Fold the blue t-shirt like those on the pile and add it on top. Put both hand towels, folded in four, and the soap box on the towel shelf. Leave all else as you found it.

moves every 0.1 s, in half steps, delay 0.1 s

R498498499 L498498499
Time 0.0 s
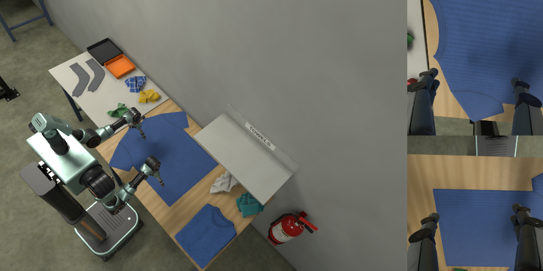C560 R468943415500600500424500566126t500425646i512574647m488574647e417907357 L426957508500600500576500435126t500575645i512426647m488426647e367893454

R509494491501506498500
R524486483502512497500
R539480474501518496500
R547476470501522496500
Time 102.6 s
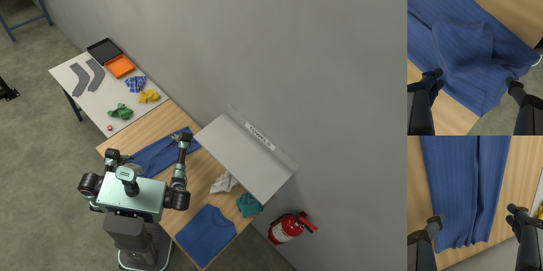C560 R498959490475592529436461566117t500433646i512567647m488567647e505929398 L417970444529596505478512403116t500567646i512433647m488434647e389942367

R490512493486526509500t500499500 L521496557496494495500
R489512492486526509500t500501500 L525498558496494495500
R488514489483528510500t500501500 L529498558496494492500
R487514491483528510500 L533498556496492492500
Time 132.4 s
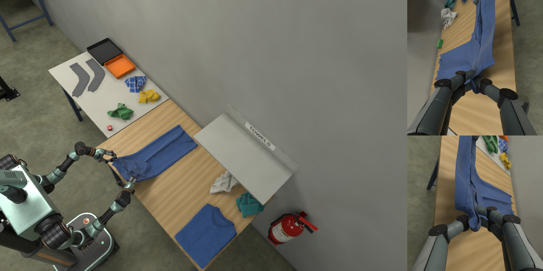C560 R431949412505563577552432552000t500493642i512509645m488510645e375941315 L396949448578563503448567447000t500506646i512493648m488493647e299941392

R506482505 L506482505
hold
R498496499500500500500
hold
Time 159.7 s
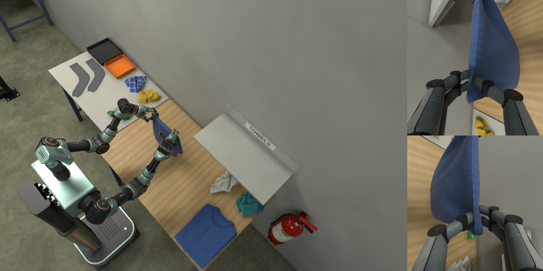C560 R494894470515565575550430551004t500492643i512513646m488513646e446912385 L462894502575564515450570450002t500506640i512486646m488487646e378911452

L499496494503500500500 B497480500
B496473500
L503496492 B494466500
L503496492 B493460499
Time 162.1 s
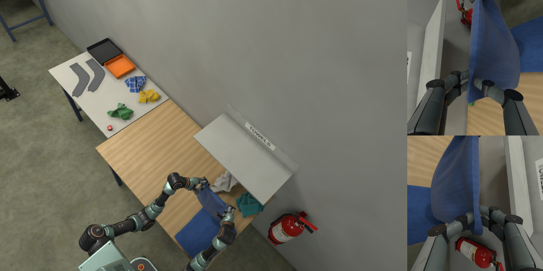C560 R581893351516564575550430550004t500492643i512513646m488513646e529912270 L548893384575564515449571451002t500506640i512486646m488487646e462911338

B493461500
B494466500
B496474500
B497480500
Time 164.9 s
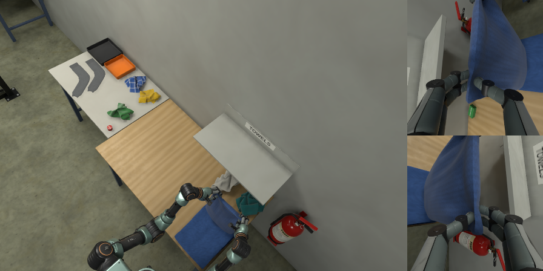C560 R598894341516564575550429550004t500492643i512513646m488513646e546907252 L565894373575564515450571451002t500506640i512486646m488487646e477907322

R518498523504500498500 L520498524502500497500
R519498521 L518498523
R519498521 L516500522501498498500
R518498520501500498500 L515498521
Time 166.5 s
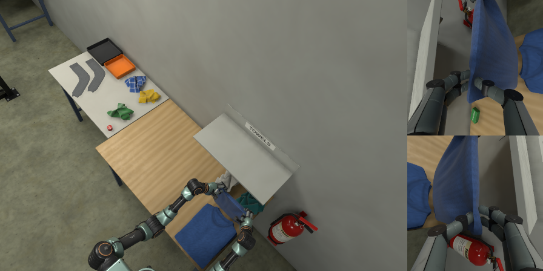C560 R606905352516562577549427548004t500492643i512513646m488513646e549904253 L574905384577562517452573452002t500506640i512486646m488487646e476905326

R461522462499498502500 L463522463
R460522464 L463524463499502502500
R465522467500498503500 L463522466497502500500
R466526465 L465524467497502500500
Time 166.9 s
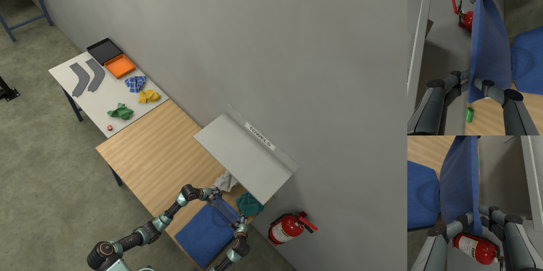C560 R599910344515562577549428549004t500492643i512513646m488513646e543914249 L567910376577562515451573451002t500506640i512486646m488487646e472914320

R466524465500498503500 L465524467497502500500
R463524466 L464524464497502500500
R463524466500498503500 L464524464498502499500
R463526463 L463526463498502499500
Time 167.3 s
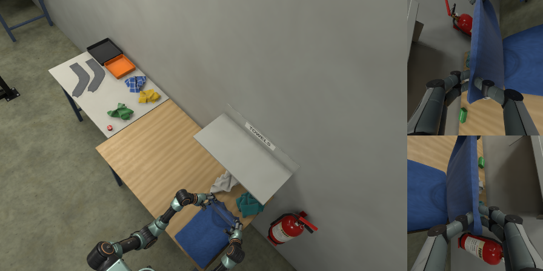C560 R592915337513562577550428549004t500492643i512513646m488513646e537922244 L559916369577562513451571450002t500506640i512486646m488487646e466922314

R464524464500496503500 L463526466497502500500
R464524464 L463524466497504500500
R464526464500498503500 L466526465
R464528464500498503500 L466526465497502500500
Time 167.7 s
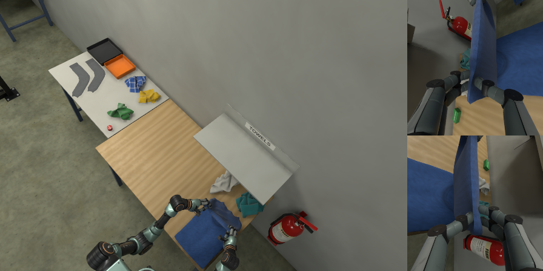C560 R585921330511562578550429550004t500492643i512513646m488513646e530928238 L552921362578562511450571450002t500506640i512486646m488487646e460929308

R466528465 L463528466496502499500
R467528467500498503500 L465528467
R466528468 L466528468498502499500
R468530469500498503500 L468530469497504500500
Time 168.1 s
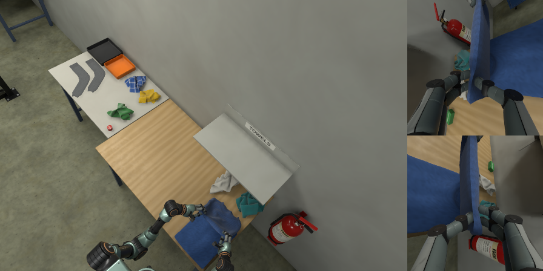C560 R578927322509562578551430550004t500492643i512513646m488513646e523934231 L545928355578562509450570449002t500506640i512486646m488487646e453934301

R469530471 L469532471
R471532472499496502500 L471532472497502500500
R473534473 L473532473
R473534473500498503500 L472534475498502499500
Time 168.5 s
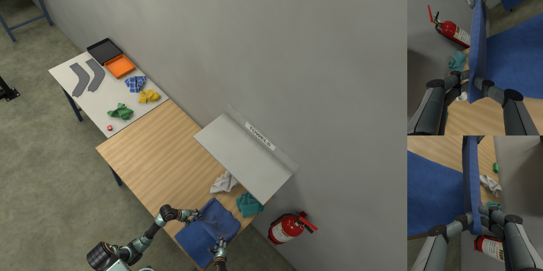C560 R571934316507562578551431551004t500492643i512513646m488513646e516938224 L539935349578562506449569449002t500506640i512486646m488487646e446938294

R473534473 L474534474498502499500
R476534475500498503500 L475534477497502500500
R476534478 L476534475497502500500
R476534478 L476534478
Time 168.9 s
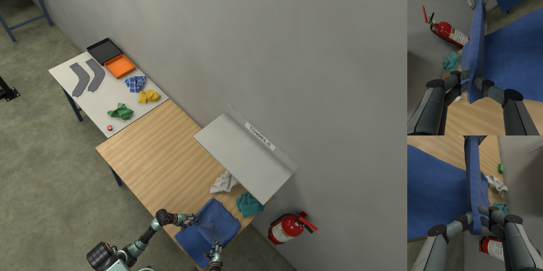C560 R566942311505562578552432552004t500492643i512513646m488513646e510940217 L534942344578562505449568448002t500506640i512486646m488487646e439940288

R478532479500498503500 L478532479498502499500
R478532479 L478532479
R480532480 L480532480
R481530482 L481530482497502500500
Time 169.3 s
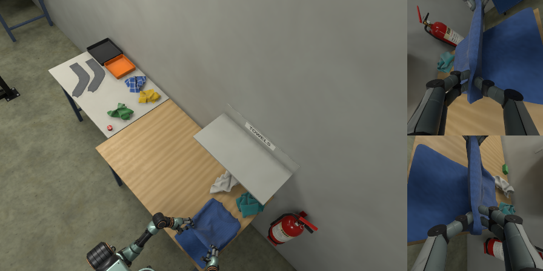C560 R562950307503562578552432552004t500492643i512513646m488513646e505941211 L529950339578562503448568448002t500506640i512486646m488487646e433942283

R483528483500498503500 L483530483
R483530483 L482530484
R484530484 L484528484
R486526485499500502500 L485526487497500500500
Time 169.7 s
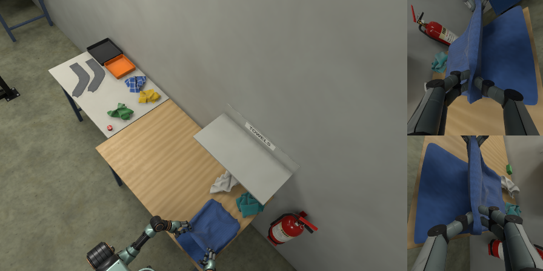C560 R558956303501562578552433553004t500492643i512513646m488513646e501942206 L526957336578562502448567448002t500506640i512486646m488487646e427942279

R486524485 L485526487
R485524487498500503500 L485526487498502503500
R487526488 L488524486
R489524487498500503500 L488522489498500503500
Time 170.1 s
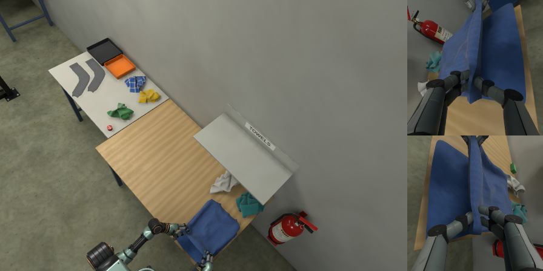C560 R555962300500563577553434553004t500492643i512513646m488513646e498942202 L523963333578563500447566447002t500506640i512486646m488487646e424942276

R489524487 L488522489
R488522489497500500500 L488522489498500503500
R488522489496500502500 L488522489
R490522490 L490522490496500502500
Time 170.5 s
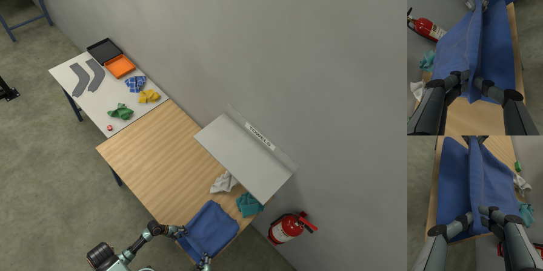C560 R553968298499564576554436554004t500491643i512513646m488513646e496941200 L521968331576565499445564446002t500506641i512486646m488487646e422942274

R490524490498500503500 L490524490
R491520491 L491522491499500502500
R495512494 L493512493
hold
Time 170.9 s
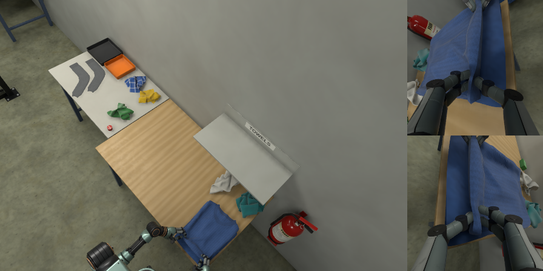C560 R552973297498566575556438555004t500491643i512513646m488513646e495941198 L519973329575566498445562444003t500506641i512486646m488487646e420942273

hold
L498500499t500478487
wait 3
R496498495499500502500 L495500496498500503500
R493500493496500505500 L493500493495500504500
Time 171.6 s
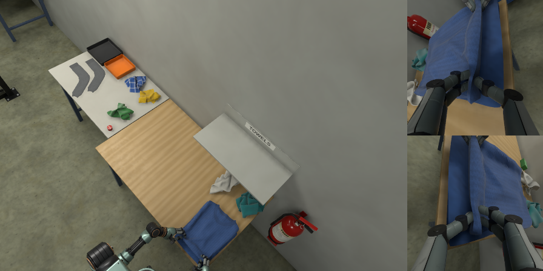C560 R551974296498566575556438556004t500491643i512512646m488513646e495941198 L519974329575566498444562444003t500506641i512486646m488487646e420942273

R493502490495498504500 L491500491495500504500
R493500490495498504500 L491500491496500505500
Rt500512494i500487495m500486495
Rt500516492i500485493m500484493
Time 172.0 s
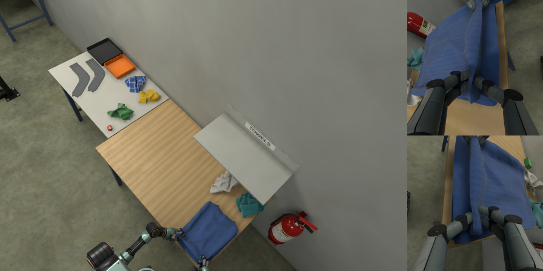C560 R550974295496568573557442558005t500491643i512512646m488513646e495941197 L517974327573568496443558443003t500507641i512486646m488487646e420941272

Rt500519490i500482492m500481492
Rt500522487i500480490m500478490
Rt500524485i500477489m500476489
Rt500527483i500475487m500474487
R498500496t500526483 L497500498
R497500493496502505500t500519489i500482491m500480491 L494498498496500502500t500485492i500518492m500518492
R497500490494502508500t500503498i500495497m500493497 L491496499491500506500t500501501i500505498m500505498
R496500492493500510500t500490502i500507500m500505500 L492496497490500507500t500512504i500496501m500496501
